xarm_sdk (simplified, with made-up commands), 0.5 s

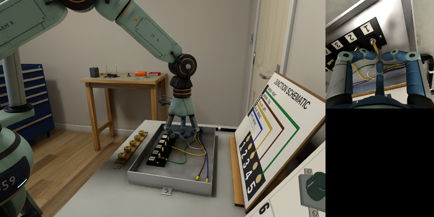R 504 311 18, 0 1 -100, 82 57 0, 16, tips 0 -18 134, 13 7 132, -13 8 132. Base. Camera 622 -348 343, -26 91 -31, 96 26 -3
arm.set_servo_cartesian([504.2, 311.0, 17.6, 179.7, -0.2, 125.0])
arm.set_gripper_position(97)
arm.move_thumb(0.0, -18.2, 134.1)
arm.move_index(13.1, 7.2, 132.2)
arm.move_middle(-13.0, 7.9, 132.3)
base.move(0.0, 0.0, 0.0)

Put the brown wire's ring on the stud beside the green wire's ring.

arm.set_servo_cartesian([526.5, 251.8, 47.2, 179.8, 0.3, 151.1])
arm.set_gripper_position(90)
arm.move_thumb(0.0, -15.6, 132.3)
arm.move_index(12.9, 7.2, 132.5)
arm.move_middle(-12.9, 8.0, 132.6)
